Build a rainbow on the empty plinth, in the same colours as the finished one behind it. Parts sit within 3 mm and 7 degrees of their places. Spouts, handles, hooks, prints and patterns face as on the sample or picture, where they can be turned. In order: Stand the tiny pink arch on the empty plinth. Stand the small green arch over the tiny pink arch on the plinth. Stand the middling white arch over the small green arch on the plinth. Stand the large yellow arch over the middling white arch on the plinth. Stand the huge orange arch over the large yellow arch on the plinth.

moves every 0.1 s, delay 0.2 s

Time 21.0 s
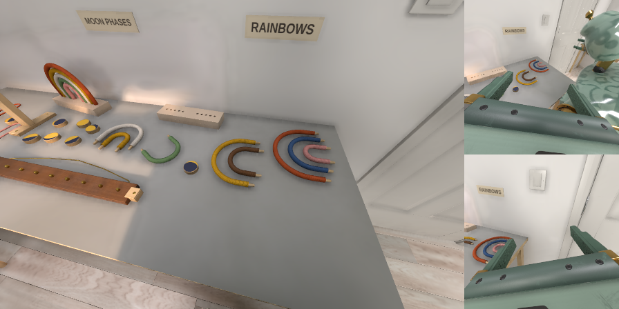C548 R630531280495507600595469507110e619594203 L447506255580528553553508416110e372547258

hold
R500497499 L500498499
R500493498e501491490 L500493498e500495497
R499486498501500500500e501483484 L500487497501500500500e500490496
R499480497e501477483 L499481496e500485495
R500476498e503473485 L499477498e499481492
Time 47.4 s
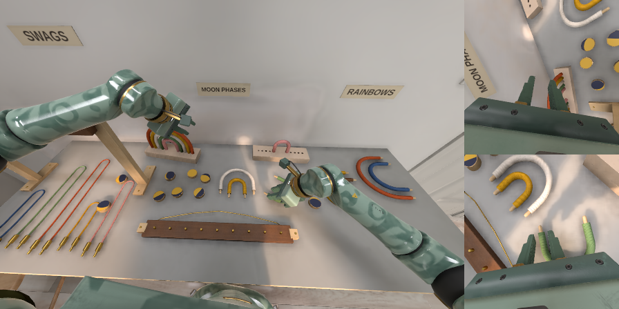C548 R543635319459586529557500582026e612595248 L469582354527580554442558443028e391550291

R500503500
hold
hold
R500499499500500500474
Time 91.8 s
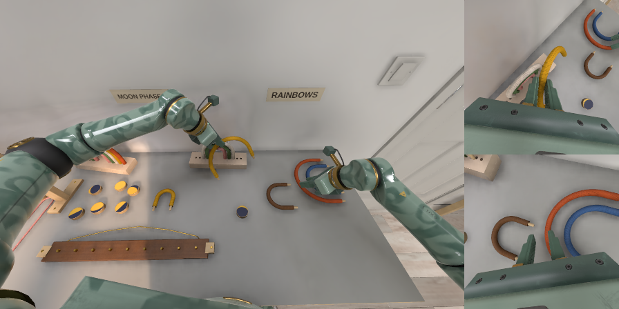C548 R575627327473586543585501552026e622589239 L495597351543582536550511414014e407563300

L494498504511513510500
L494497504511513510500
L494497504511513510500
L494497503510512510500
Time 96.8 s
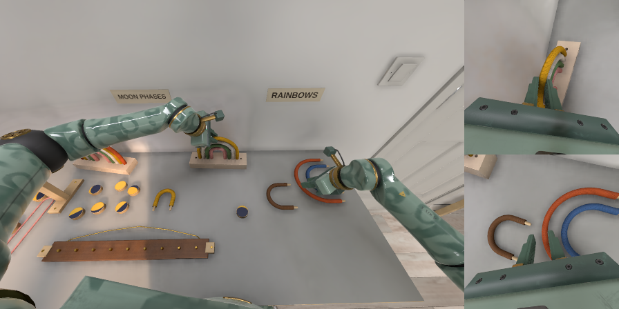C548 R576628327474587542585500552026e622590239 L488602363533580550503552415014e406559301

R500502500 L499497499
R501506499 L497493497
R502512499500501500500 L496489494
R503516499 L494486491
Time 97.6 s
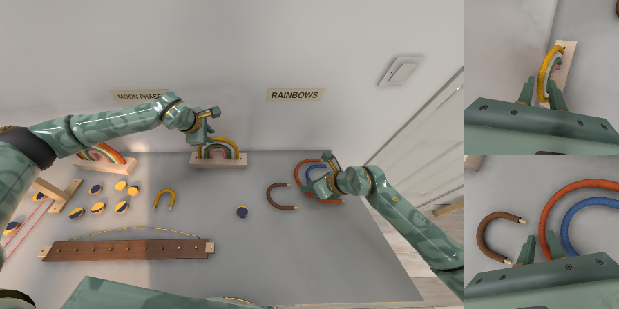C548 R577635327475587543586499551026e620592237 L486596359533580550502552415028e403556300

R500504500
hold
hold
R500499499500500500474
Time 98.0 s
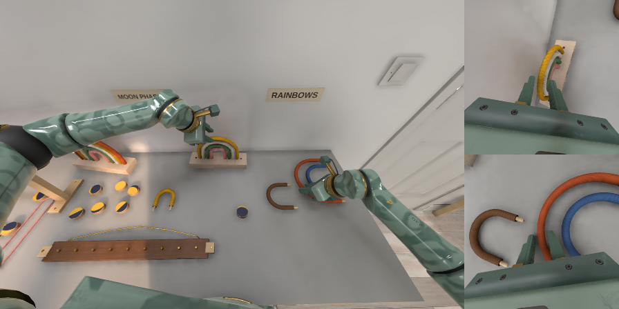C548 R577638327475587543586499551026e619593236 L485595358533580550502552415028e402555300

hold
hold
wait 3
R500495500 L501499499498498499506
R499490500 L503499498497496497500
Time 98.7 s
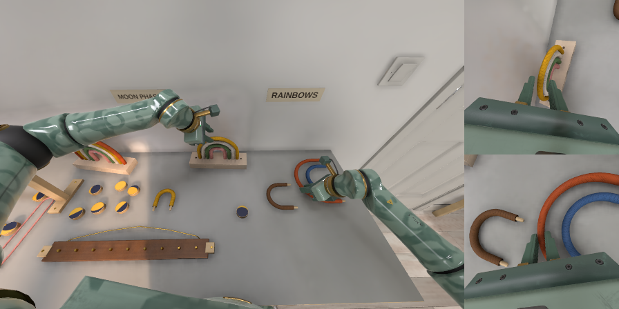C548 R577638326475587543586499551014e619593236 L485595358533580550502552415028e402555300

R496482500500500502500 L505498496495492494500
R492476500500500504500 L507498495494489492500
R481472502500501508500 L508497494493487491500
R469472503499501512500 L509497494492487491500
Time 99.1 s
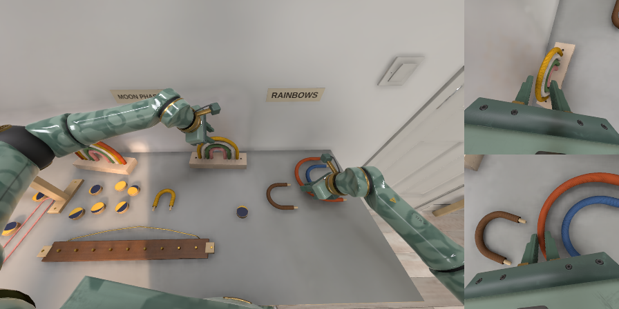C548 R577634327474586543586500551014e620592237 L487595358533581548510548413034e403555300

R460472504499501514500 L509497494491487491500
R456472505499501514500e482511514 L509497494491487491500
R454472504499501514500 L509497494491486491500
R454473504499501513500 L509497494491486491500
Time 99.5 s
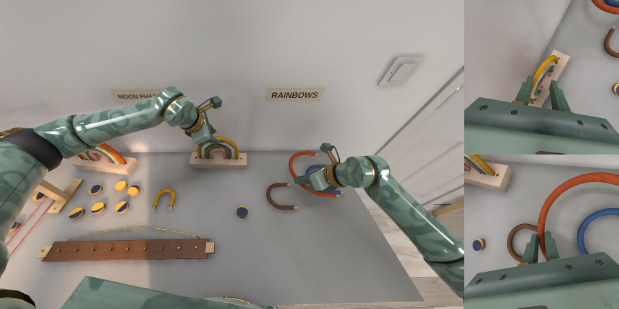C548 R565623328462582543586514550014e618593242 L490594355535582545532535412034e405558301

R454473505499501511500 L509497494491486491500
R454473505499500511500 L509497494492486492500
R454473505499500510500 L509497494491486492500
R454474505499500510500e471506521 L509497494491487492500
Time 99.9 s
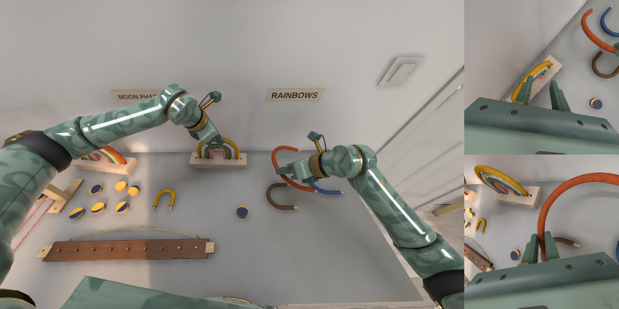C548 R545611330448574542582530548014e609597250 L494593353538583542553517417034e408560302

R456475504499500509500e475502521 L508497494491487492500
R460477504499500508500e481496521 L509497494491486492500
R470482503499500506500e486496516 L509497494491486492500
R480488502500500504500e489499509 L509497494491486493500
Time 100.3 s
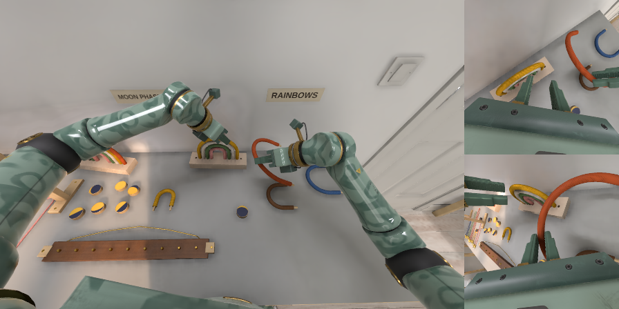C548 R526601333438567541577543547014e598598259 L498592351540583538570500428034e411562303

R490494500500500502500 L509497494490486493500
L509496494490486493500
L510497493490486493500
L510497494491486493500
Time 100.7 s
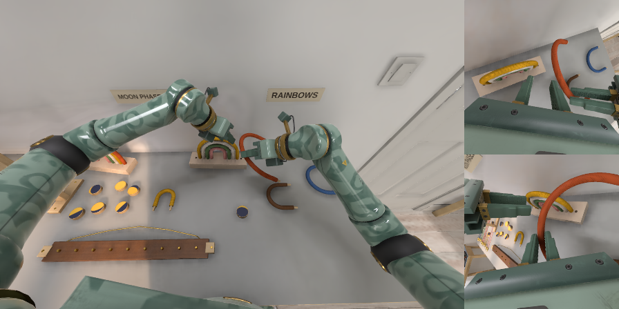C548 R516595334434563540574548546014e593597264 L502591348541584535582482446034e414564304

L509497494491486493500
L509497494490486493500
L509497494490486494500
L509497494490487494500
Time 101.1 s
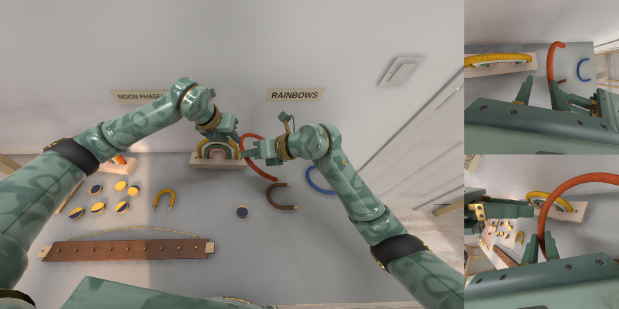C548 R517595334434563540574548546014e593597264 L506590346543584532589467468034e418567304

L508497494490487494500
L508497494491488494500
L506498495493490496500
L504498497496494498500
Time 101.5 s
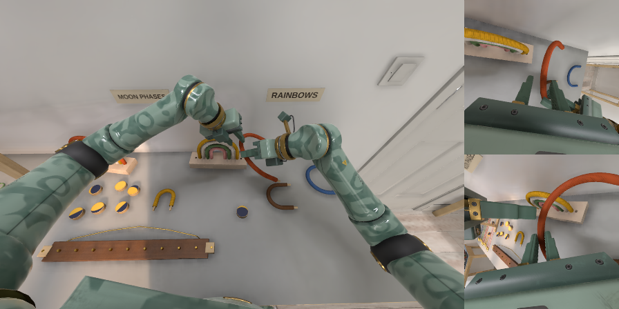C548 R517595334434563540574548546014e593597264 L510589344545584528589455491034e422569305

L502499499498497499500
hold
hold
hold
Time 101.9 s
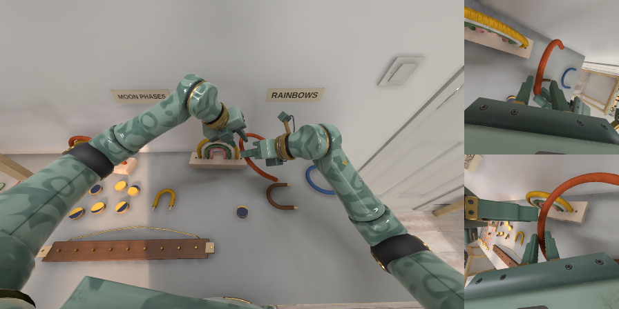C548 R517595334434563540574548546014e593597264 L512588342546585527587451504034e424570305

hold
L500503501
L501507502501499500500
L503511503e501501500
L505512504501499501500e501498501
L504509503e502498501
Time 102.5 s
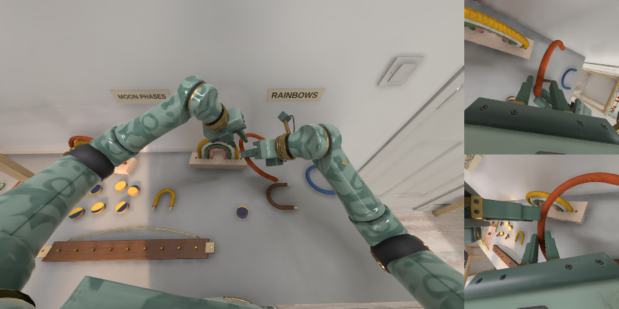C548 R517595334434563540574548546014e593597264 L512590343546584527587451504034e424571304

L503506502500500500500
hold
hold
hold
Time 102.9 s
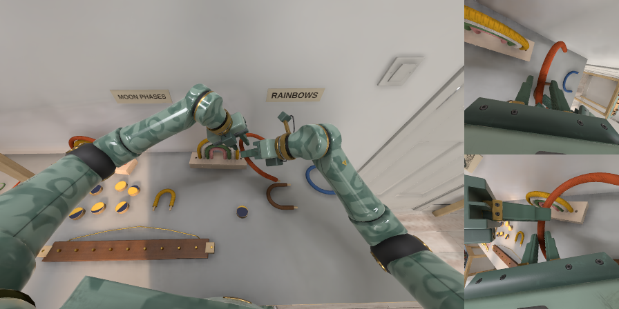C548 R517595334434563540574548546014e593597264 L513594345545585528587452505034e424571305

L500499499500500500466
hold
hold
hold
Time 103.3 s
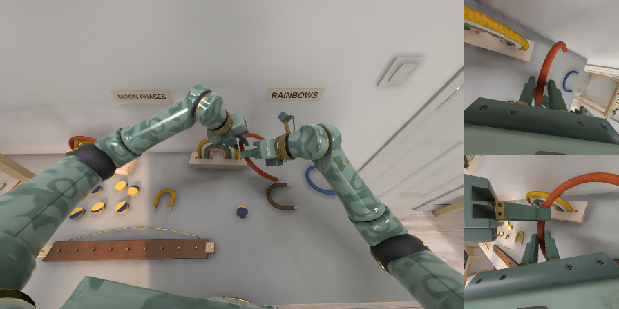C548 R517595334434563540574548546015e593597264 L513594345545585528587452505014e425571305

hold
hold
R500500500500500500512
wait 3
R501498498
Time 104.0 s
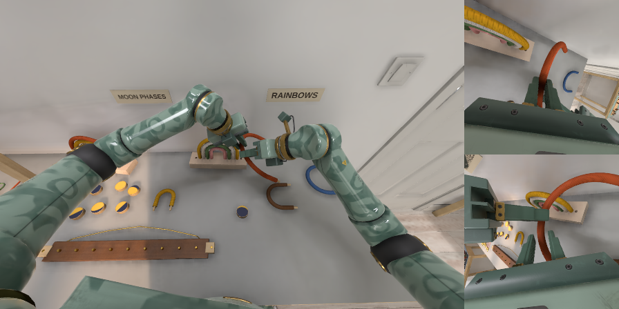C548 R517595334434563540574548546026e593597264 L513594345545585528587452505014e425571305

R504495497
R509490494 L499499500502502501500
R515486490 L497499501504505502500
R518484488502499499500 L495499502506508503500
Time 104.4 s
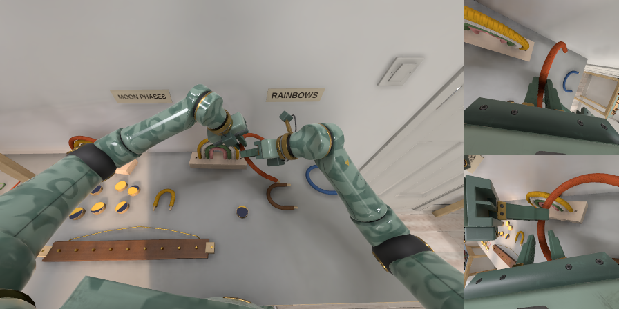C548 R518594333434563540574548546026e594596264 L514594345545585528587452504014e425571305

R519485487504496499500 L493498502508512505500
R519489486506493497500 L492498503509514506500
R519493486509490496500 L491498504510515507500
R519495486511487495500 L490498504510515507500
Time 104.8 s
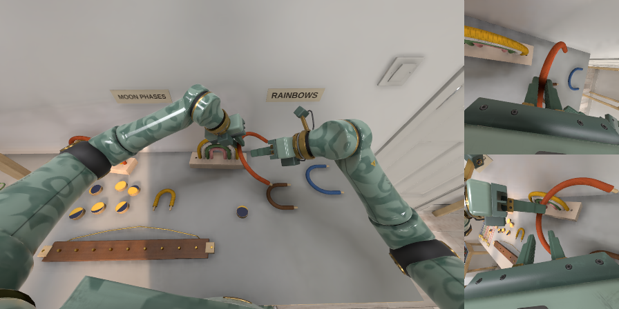C548 R525588328433563541573545551026e601594262 L511594346544584530590458487014e423570305

R519496486512486495500 L491498503510516507500
R518496486513486495500 L491498503510515507500
R518496485513487495500e517497482 L491498503510515507500
R518496485513487496500e517497481 L491497504510515507500
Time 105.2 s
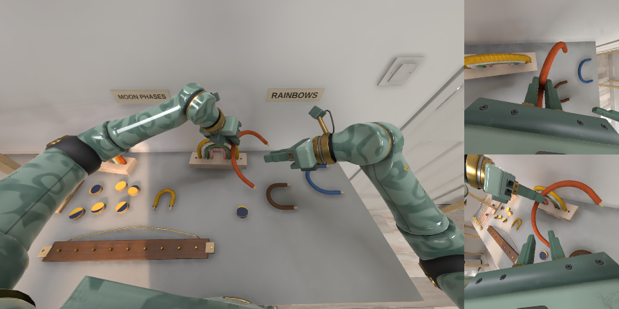C548 R534586322431561538565530570026e610591256 L507594347542585533588471462014e419566305

R518497485513487496500e518494481 L491498503509515507500
R518496487513487496500e517492482 L491498504509515507500
R517496487513488496500 L491498504510515508500
R514497488511490496500 L491498503510515508500
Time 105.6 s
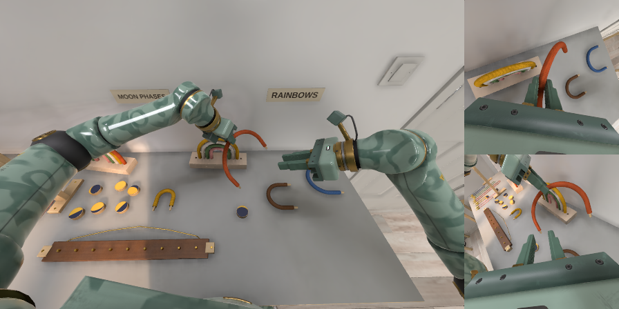C548 R541584316428558537551510585026e618589248 L503592349541584535579487440014e415562305

R510498491507493497500 L491498503509515508500
R505499495504496499500 L491498504509515508500
L491498504509515508500
R500499500500499500500 L491498503509515508500
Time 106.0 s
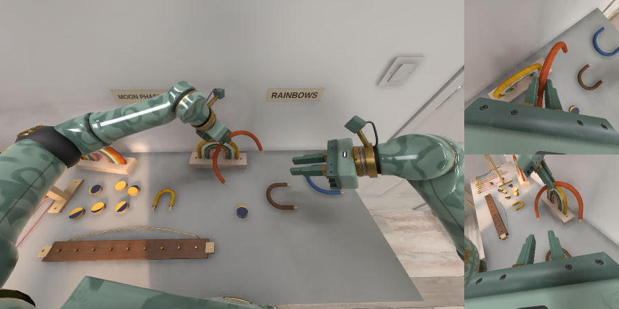C548 R547583312426557535540496591026e624586241 L500592351539584538564505423014e412559304

L491498503509515508500
L491498504509515509500
L490498504509515509500
L491498503509515509500
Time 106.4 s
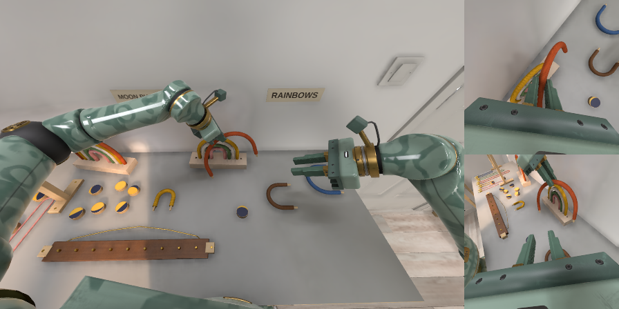C548 R547583312425557535539495592026e624586241 L496592352537583541544523413014e409555304

L491498503508515509500
L491498503508515509500
L492498504508514509500
L493498503507511507500
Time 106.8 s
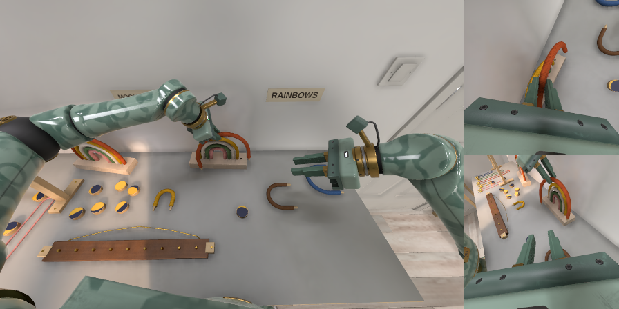C548 R547583312425557535539495592026e624586241 L492591354535583543523537410014e406552303

L495498502505508505500
L497499500503505503500
hold
hold
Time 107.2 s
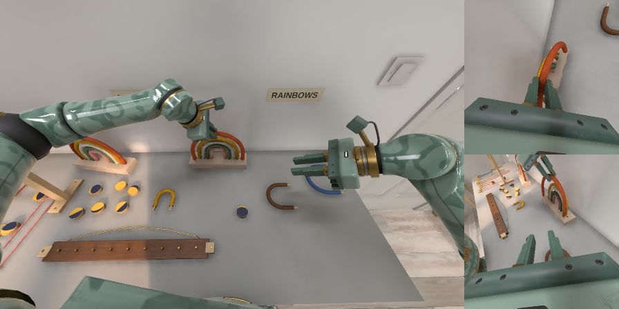C548 R547583312425557535539495592026e624586241 L489590355534582546502548412014e405550302

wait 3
L499500503
L499502506
L499503510
L499503513
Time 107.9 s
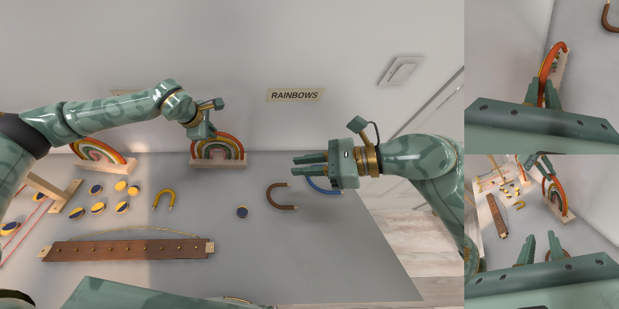C548 R547583312425557535539495592026e624586241 L489591356534582546501549413014e404550302

L499503513
L499503512
L500503507
L500503503
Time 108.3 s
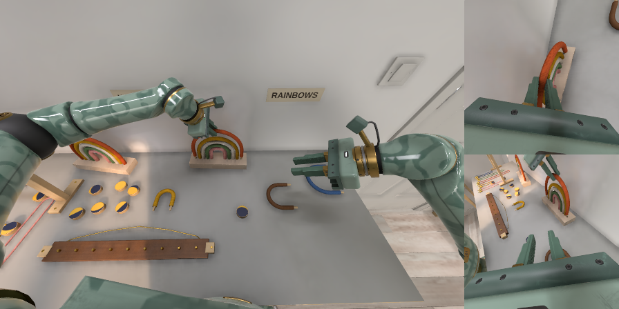C548 R547583312425557535539495592026e624586241 L489592362534582546501548413014e406550303

hold
hold
L500499499
hold
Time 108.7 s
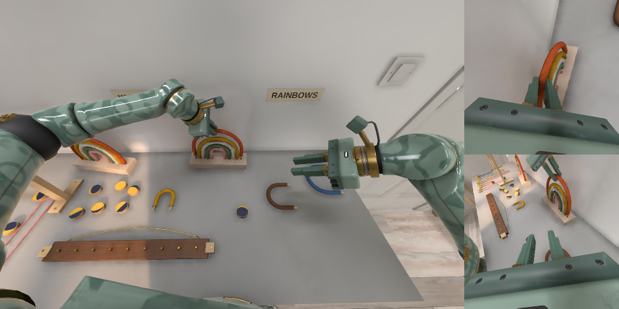C548 R547583312425557535539495592026e624586241 L489593363534582546501549413014e407551303

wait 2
L500500499501499501500
L500502499
L501503499
L500504499
L500504499
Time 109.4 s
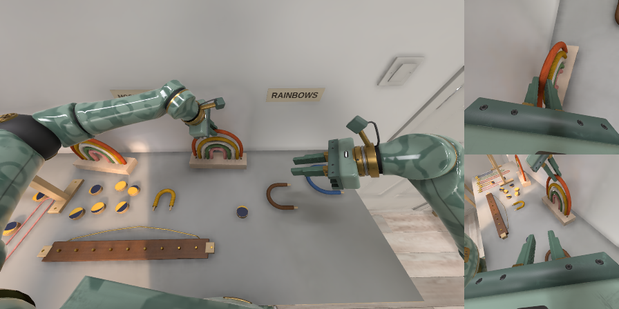C548 R547583312425557535539495592026e624586241 L489594363533582547501549413014e407551303

L500504499
L500504499
L500504500
L499505500
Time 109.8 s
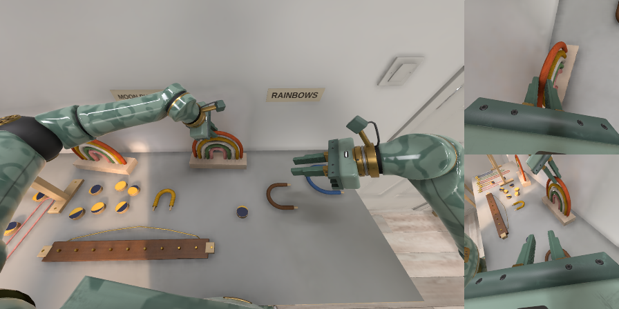C548 R547583312425557535539495592026e624586241 L489596363533582547501549413014e407552303

L500505499
L500504499
L500502499
hold
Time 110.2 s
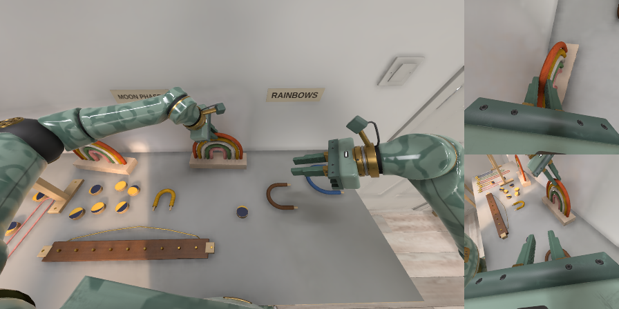C548 R547583312425557535539495592026e624586241 L489598363533582547501549413014e407553303

hold
L500501500500500501514
hold
L500500500500500500500
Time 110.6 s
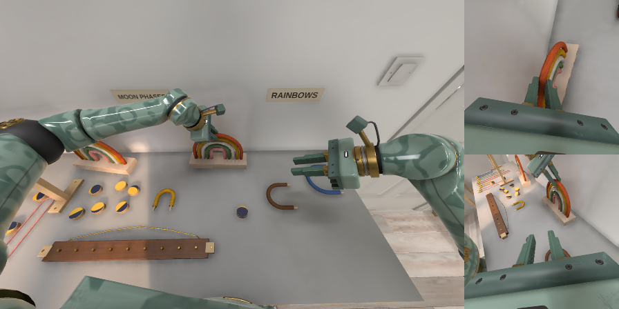C548 R547583312425557535539495592026e624586241 L489598363533582547501550413015e407554303

hold
L499499499
L499496498
L497493495
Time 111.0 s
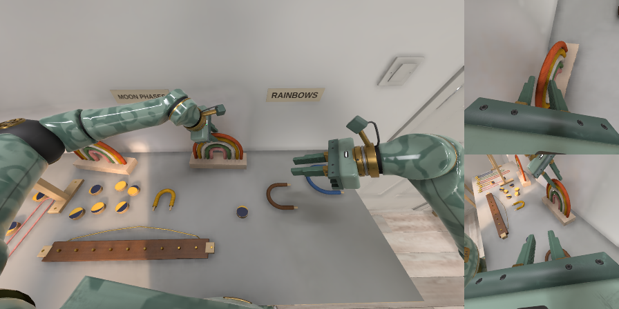C548 R547583312425557535539495592026e624586241 L489599363533582547501549413028e407554303

L495487491
L492482486500500500540
L490479479500500500540
L489479471500500500528
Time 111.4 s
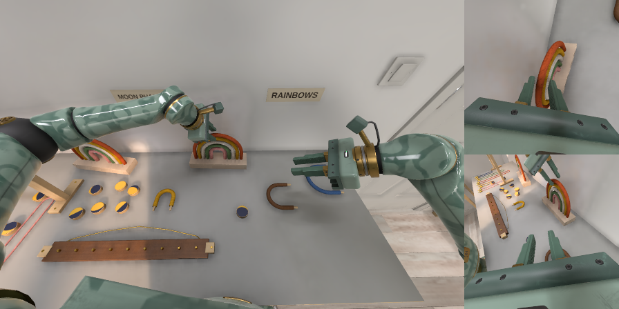C548 R547583312425557535539495592026e624586241 L487595360533582547501550413029e405552302

L489479464
L488480460
L488481460
L489483462
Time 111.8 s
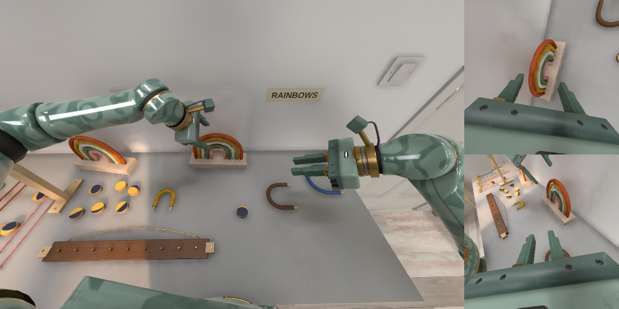C548 R547583312425557535539495592026e624586241 L483586347533582548501550413070e398548298

L492486471
L495491481
L498496491
hold
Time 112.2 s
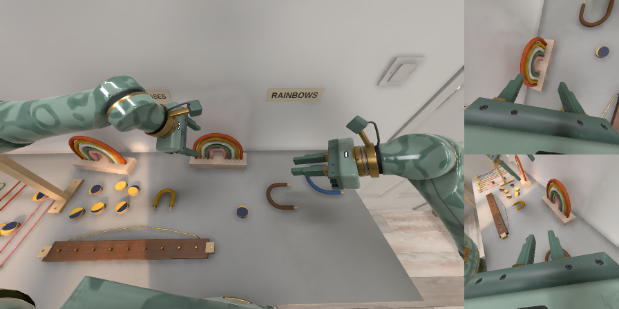C548 R547583312425557535539495592026e624586241 L479580333533582548501550413070e391544292

L500500499
hold
hold
hold
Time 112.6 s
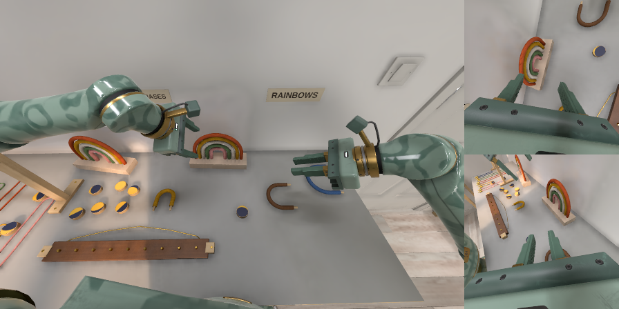C548 R547583312425557535539495592026e624586241 L478579332533582547501550413070e390543291

hold
hold
hold
hold
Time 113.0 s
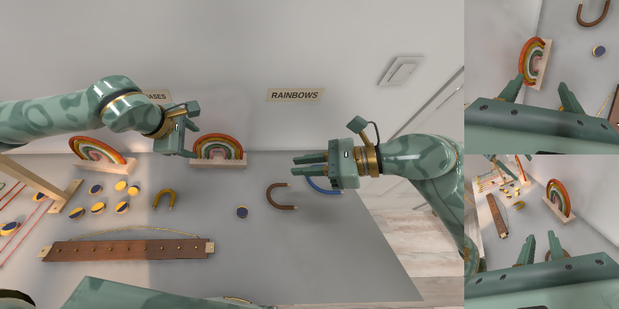C548 R547583312425557535539495592026e624586241 L478579332533582547501550413070e390543291

done
